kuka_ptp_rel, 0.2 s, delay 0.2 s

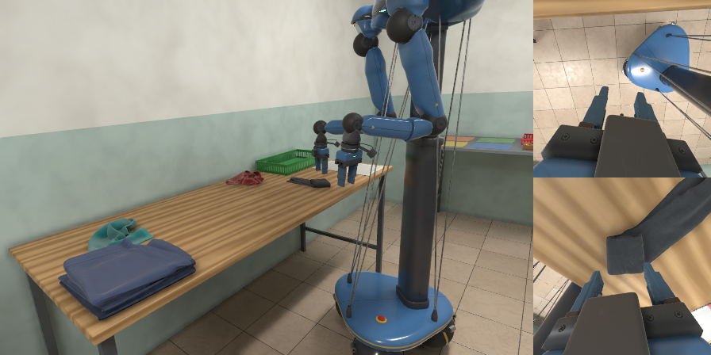R joints 9 -23 113 -1 -91 -24, 286 -251 93, -1 -1 -100, 26 -97 1, 69. L joints 11 -28 128 7 -98 -64, 272 225 162, 7 -11 -99, -81 -58 1, 45. Torso joints 836. Base. Camera 565 1399 505, 1 -97 -26, -100 1 -5

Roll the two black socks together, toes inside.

R: PTP_REL {A1 -2.22, A2 -0.42, A3 -0.31, A4 -1.25, A5 1.48, A6 3.00}
R: GRIP(66.1)
